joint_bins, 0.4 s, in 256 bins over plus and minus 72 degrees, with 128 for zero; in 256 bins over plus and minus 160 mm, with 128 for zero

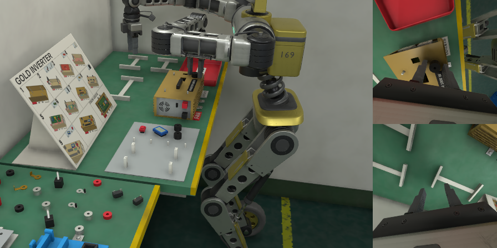R joints 94 45 -90 84 93 -93 10, 511 -252 136, 0 0 -100, -48 87 0, 47. L joints 90 -10 -91 104 89 -89 169, 242 -120 93, 1 0 -100, -81 58 -1, 38. Torso joints 359. Base. Camera 226 1440 710, 2 -88 -48, -100 -4 3

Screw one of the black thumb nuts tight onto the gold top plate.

128 128 128 128 128 128 128 108 128 128 128 128 128 128 128 0 128 128 128 128
